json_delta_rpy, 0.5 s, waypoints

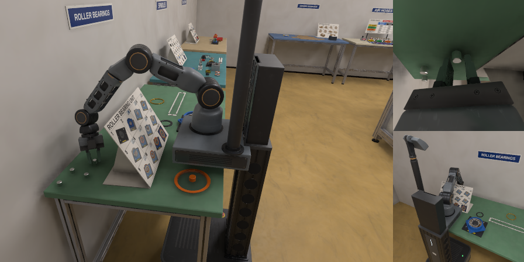R 527 179 28, -18 29 -94, -86 -51 0, 27. Base. Camera 12 1005 677, 8 -87 -49, -99 -12 5

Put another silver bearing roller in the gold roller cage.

{"arm": {"position": {"x": -0.1, "y": -0.1, "z": 0.4}, "rotation": {"roll": 0.0, "pitch": 0.0, "yaw": 0.5}, "grip": 0.08}, "base": {"forward": 0.6, "left": 0.0, "turn_left": 0.0}}
